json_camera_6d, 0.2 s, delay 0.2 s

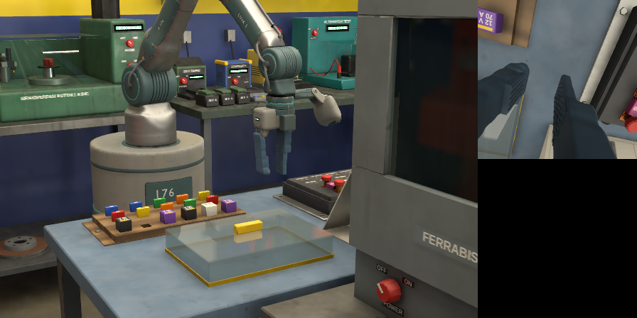R 95 23 1539, 1 97 24, 88 -12 46, 33. Base. Camera 499, 0 -97 -24
{"arm": {"position": [0.095, 0.023, 1.539], "rotation": [-0.477, -0.207, 0.854, 0.879, -0.119, 0.462], "gripper": 0.033}, "base": [0.000, 0.000, 0.000]}

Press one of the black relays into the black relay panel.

{"arm": {"position": [-0.016, 0.036, 1.495], "rotation": [-0.477, -0.210, 0.854, 0.879, -0.109, 0.464], "gripper": 0.033}, "base": [0.000, 0.000, 0.000]}
